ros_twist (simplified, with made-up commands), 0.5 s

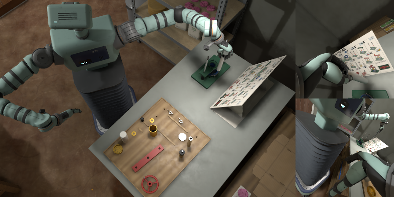R 311 -199 177, -27 0 -96, -25 97 7, 81, tips 13 -10 103, 18 89 104, 3 90 105. L 317 670 347, 0 0 -100, -53 -85 0, 14, tips 13 -26 104, 17 -52 105, 3 -53 105. Base. Camera 976 129 1447, -44 8 -89, 28 96 -6

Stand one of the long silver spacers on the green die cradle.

right_twist: {linear: {x: 0.000, y: 0.000, z: 0.000}, angular: {x: 0.00, y: 0.00, z: 0.00}}
right_gripper: {position: 0.081}
right_thumb: {thumb_x: 0.000, thumb_y: 0.000, thumb_z: 0.000}
right_index: {index_x: 0.000, index_y: 0.000, index_z: 0.000}
right_middle: {middle_x: 0.000, middle_y: 0.000, middle_z: 0.000}
left_twist: {linear: {x: -0.176, y: 0.136, z: 0.087}, angular: {x: 0.00, y: 0.01, z: 0.67}}
left_gripper: {position: 0.000}
left_thumb: {thumb_x: 0.000, thumb_y: 0.000, thumb_z: 0.000}
left_index: {index_x: 0.000, index_y: 0.000, index_z: 0.000}
left_middle: {middle_x: 0.000, middle_y: 0.000, middle_z: 0.000}
cmd_vel: {linear: {x: 0.000, y: 0.000}, angular: {z: 0.000}}
